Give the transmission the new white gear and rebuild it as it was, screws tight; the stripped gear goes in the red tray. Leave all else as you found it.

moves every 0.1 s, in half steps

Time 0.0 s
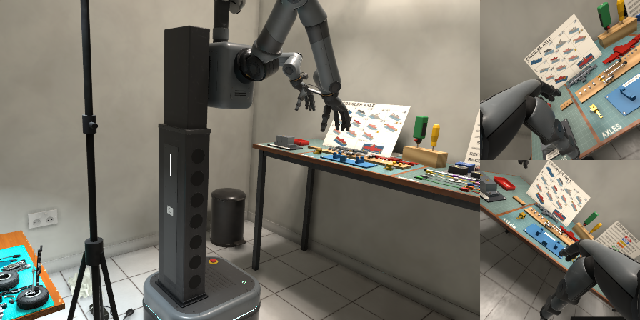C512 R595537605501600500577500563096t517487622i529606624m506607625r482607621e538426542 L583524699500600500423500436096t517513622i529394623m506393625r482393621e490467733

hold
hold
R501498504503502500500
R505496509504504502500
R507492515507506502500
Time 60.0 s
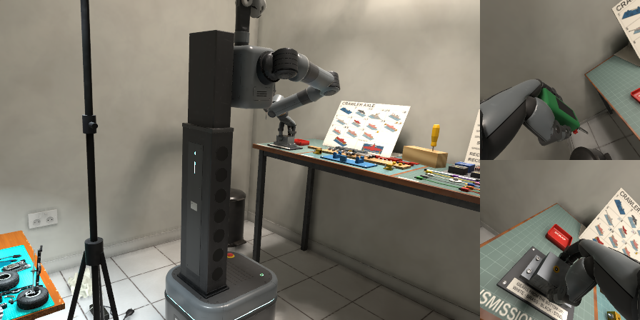C512 R570569740500600500578500563051t517512624i527580625m506580624r487541562e598493650 L548514815501600500429500429036t516482623i526430624m506430625r484413621e451465758

R499482498r500500497
R499490498
Rr500501497
hold
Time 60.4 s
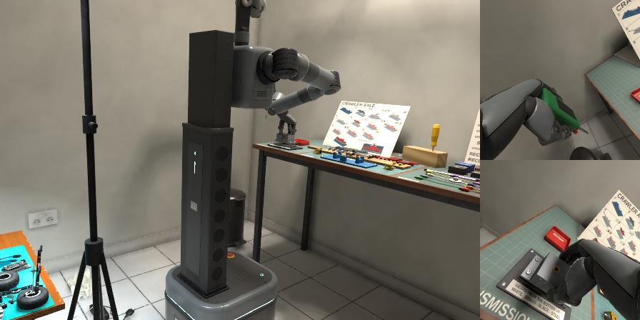C512 R570567740500600500578500563051t517512624i527580625m506580624r487541559e598492650 L548514815501600500429500429036t516482623i526430624m506430625r484413621e451465758

R499494498
R499482498r500501499e501484504
R500466497
R502446499
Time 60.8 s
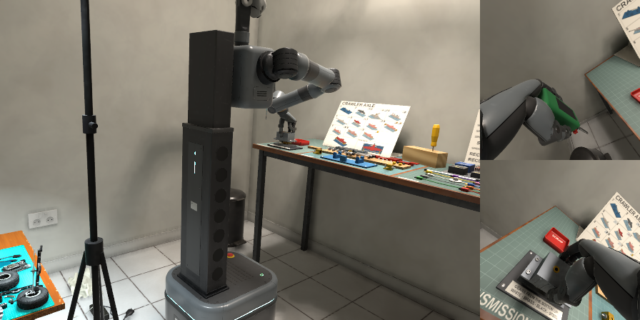C512 R570563740500600500578500563051t517512624i527580625m506580624r487542557e599490650 L548514815501600500429500429036t516482623i526430624m506430625r484413621e451465759

R500438500499496498500
R493448508499478498500
R486468514500458500500
R482484522501448502500e511478488
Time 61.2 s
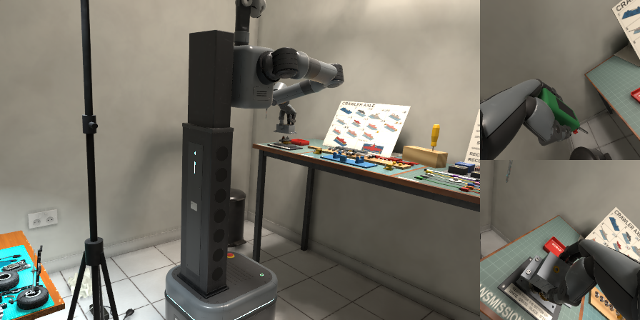C512 R568553742501600500567500574051t517512624i527580625m506580624r486542557e601485648 L548514815501600500429500429036t516482623i526430624m506430625r484413621e451465759

R479494525500448500500e505482496 Le503496500
R477500529500448500500e498492504
R472504532500446500500e495498507
R472508532501448502500e491496515
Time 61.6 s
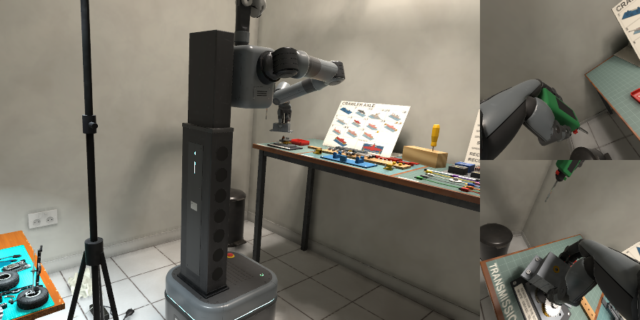C512 R563553748501600499533500594051t517512624i527580625m506580624r486542557e601482649 L548514815501600500429500429036t516482623i526430624m506430625r484413621e451464758

R473512534501448502500e488494517
R473514534501448502500e483494524
R472516532500448500500
R474522531500448500500
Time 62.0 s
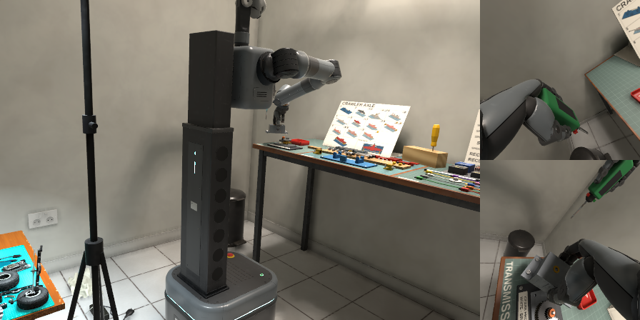C512 R558556756501600499495501600051t517512624i527580625m506580624r486542557e597481654 L548514815501600500429500429036t516482623i526430624m506430625r484413621e451465758

R475522533501448502500
R477526532500448500500
R478528530502448499500
R480536526502446499500
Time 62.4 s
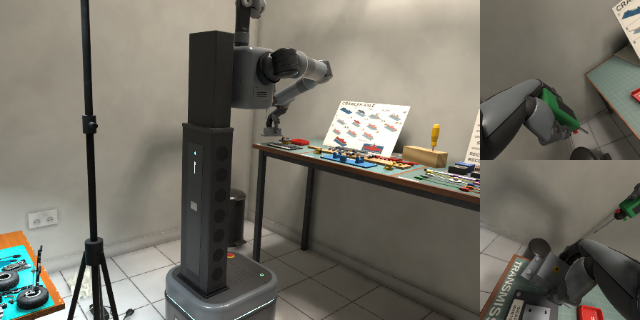C512 R553562763501600500458501591051t517512624i527580625m506580624r486542557e589482662 L548514815501600500429500429036t516482623i526430624m506430625r484413621e451465758

R484544518500450500500
R489540506501468502500
R497530500
R502522499502498499500
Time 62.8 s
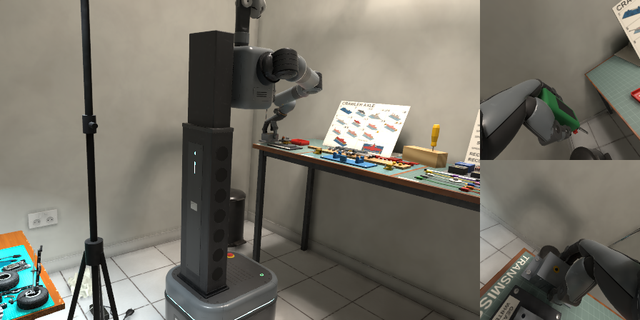C512 R551571765500600500438500578051t517512624i527580625m506580624r486542557e582494665 L548514815501600500429500429036t516482623i526430624m506430625r484413621e451465758

R500518497
R500512497
hold
hold
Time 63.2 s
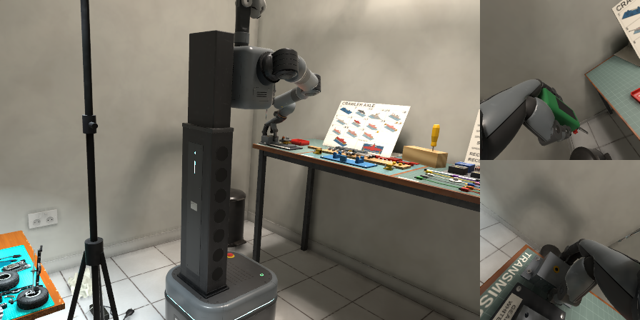C512 R551574765500600500437500578051t517512624i527580625m506580624r486542557e581495665 L548514815501600500429500429036t516482623i526430624m506430625r484413621e451465758

hold
R499498498t501508500i500496500m500496500
Rt501500500i500499500m500499500
Rt500499500i500501500m500501500
Rt500499500i500502500m500502500
Rt500499500i500502500m500502500
Rt500498500i500503500m500503500
R500500500t500493500i501508500m500508500r500499504 L499496498
